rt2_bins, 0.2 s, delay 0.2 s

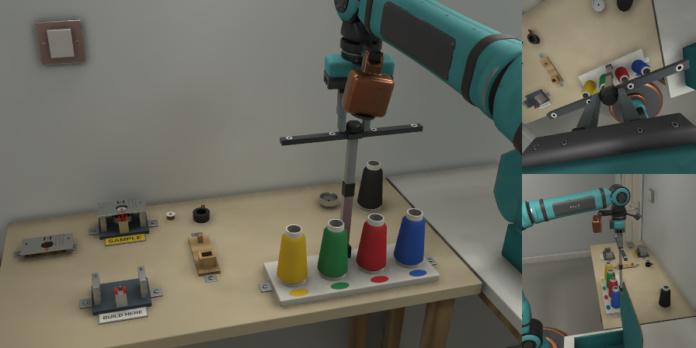R 573 -111 302, 0 0 -100, -47 -88 0, 33. Camera -184 581 734, 74 -48 -47, -54 -84 1

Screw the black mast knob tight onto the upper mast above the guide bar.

0 128 128 127 128 128 107 219
